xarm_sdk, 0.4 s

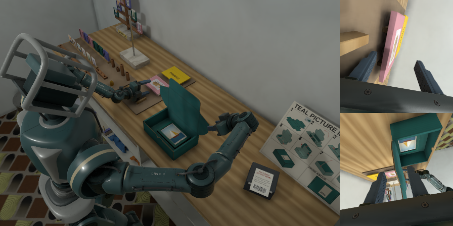R 566 -246 1073, 0 69 -73, -100 1 1, 40. L 599 302 907, 98 1 -21, 21 0 98, 72. Base. Camera -51 -691 1941, 43 53 -73, 77 -64 0
right.set_servo_cartesian([565.8, -245.7, 1073.4, 179.5, 43.4, -91.0])
right.set_gripper_position(309)
left.set_servo_cartesian([599.5, 301.7, 906.7, 102.3, -0.1, 90.6])
left.set_gripper_position(555)
base.move(0.0, 0.0, 0.0)

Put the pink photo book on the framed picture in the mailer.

right.set_servo_cartesian([566.4, -245.5, 1073.1, 179.4, 43.4, -91.1])
left.set_servo_cartesian([603.3, 301.9, 910.8, 102.6, 0.0, 90.6])
left.set_gripper_position(561)
base.move(0.1, 0.0, 0.0)
